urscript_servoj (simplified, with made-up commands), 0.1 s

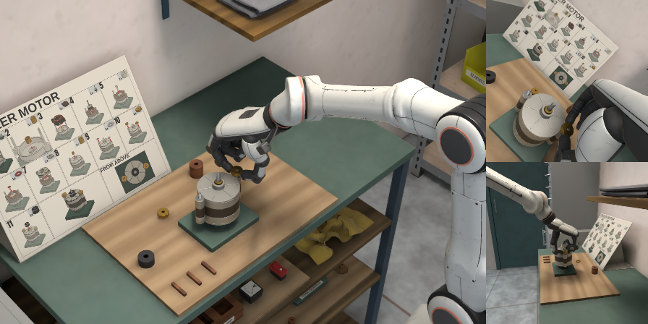R joints 13 6 113 16 30 -43, 641 -67 124, 2 0 -100, 100 8 2, 10, tips 24 43 155, 25 86 157, 8 61 105, -14 57 94, -30 56 84. Torso joints 411. Camera -165 944 1325, 46 -59 -67, -78 -63 2
servoj([0.2191, 0.1092, 1.9691, 0.2830, 0.5285, -0.7535])
rq_move(237)
set_thumb([0.024, 0.043, 0.155])
set_index([0.025, 0.086, 0.157])
set_middle([0.008, 0.061, 0.105])
set_ring([-0.014, 0.057, 0.094])
set_little([-0.030, 0.056, 0.084])
set_torso([0.411])

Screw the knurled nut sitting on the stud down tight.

servoj([0.1897, 0.0963, 1.9864, 0.1299, 0.4809, -0.4878])
rq_move(242)
set_thumb([0.024, 0.044, 0.154])
set_index([0.025, 0.082, 0.156])
set_middle([0.008, 0.062, 0.105])
set_ring([-0.014, 0.057, 0.093])
set_little([-0.030, 0.056, 0.085])
